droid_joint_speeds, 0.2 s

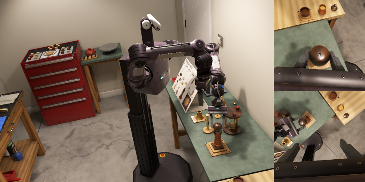R joints 154 31 -138 99 -77 49 141, 475 -229 452, 0 0 -100, 0 -100 0, 110. L joints 84 19 -102 89 -41 -2 -97, 511 -116 178, 15 -57 -81, -97 -26 0, 53. Torso joints 829. Base. Camera 831 -1342 1222, -49 71 -51, 86 48 -16

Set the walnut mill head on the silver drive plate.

[0.00, 0.00, 0.00, 0.00, 0.00, 0.00, 0.00, 0.00, -0.04, -0.02, -0.02, -0.05, 0.04, 0.00, -0.04, 0.61, 0.000, 0.000, 0.000, 0.00]
